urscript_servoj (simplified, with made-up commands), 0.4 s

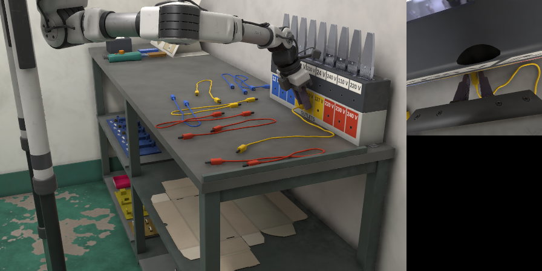R joints 60 96 -104 84 84 -54 33, 884 -202 49, 44 -3 -90, -8 -100 0, 21. Torso joints 620. Base. Camera 22 -1338 489, 39 85 -36, 91 -42 -1
servoj([1.0520, 1.6756, -1.8198, 1.4675, 1.4601, -0.9380, 0.5706])
rq_move(205)
set_torso([0.620])
set_base([0.000, 0.000, 0.0000])

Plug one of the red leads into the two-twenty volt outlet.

servoj([1.0617, 1.6825, -1.8158, 1.4842, 1.4592, -0.9419, 0.5777])
rq_move(189)
set_base([0.000, 0.000, 0.0001])
